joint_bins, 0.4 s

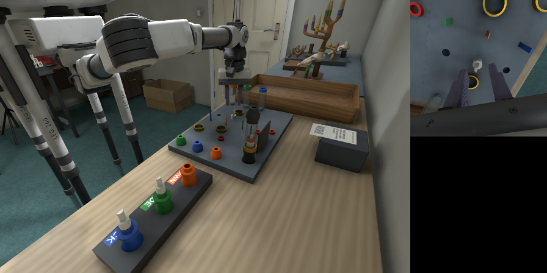R joints 15 109 -90 103 -71 86 -35, 629 300 97, 0 -1 -100, -85 -53 1, 33. Torso joints 541. Camera 947 -325 387, -50 68 -54, 82 57 -4

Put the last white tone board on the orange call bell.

123 125 123 127 124 123 134 75 128
